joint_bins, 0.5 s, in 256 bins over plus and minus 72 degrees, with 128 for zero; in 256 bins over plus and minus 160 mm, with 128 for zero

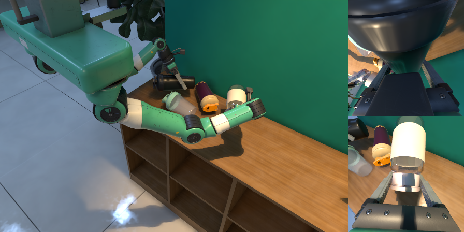R joints 37 52 62 -135 104 -52, 503 -366 784, 46 51 -73, 56 -80 -21, 67. L joints -15 53 67 -157 97 -14, 522 -40 780, 24 -47 -85, 63 74 -24, 73. Torso joints 59. Base. Camera -308 -756 1552, 54 51 -67, 69 -73 0

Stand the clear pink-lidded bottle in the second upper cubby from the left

154 100 176 155 129 182 183 126 112 183 153 148 200 204 128 128 128 128
